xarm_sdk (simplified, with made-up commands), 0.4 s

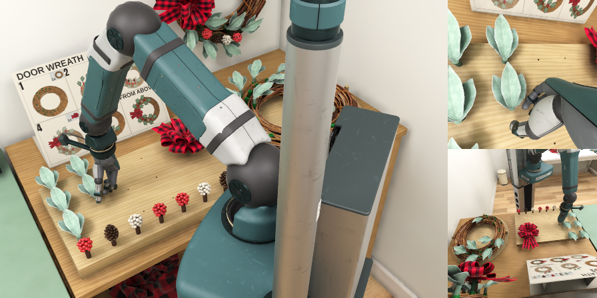R 539 -89 29, -8 60 -80, 10 -79 -60, 7, tips 16 33 124, 18 67 108, 6 43 75. Base. Camera -165 583 940, 34 -69 -64, -91 -42 -3
arm.set_servo_cartesian([539.0, -89.5, 29.2, -143.0, -0.1, 7.4])
arm.set_gripper_position(65)
arm.move_thumb(15.5, 32.9, 124.0)
arm.move_index(17.6, 67.0, 107.9)
arm.move_middle(6.3, 43.5, 74.7)
base.move(0.0, 0.0, 0.0)

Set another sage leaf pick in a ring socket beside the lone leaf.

arm.set_servo_cartesian([550.1, -85.8, 19.0, -143.0, -0.1, 6.9])
arm.set_gripper_position(71)
arm.move_thumb(15.8, 32.5, 123.9)
arm.move_index(17.3, 66.5, 107.4)
arm.move_middle(6.3, 43.6, 74.2)
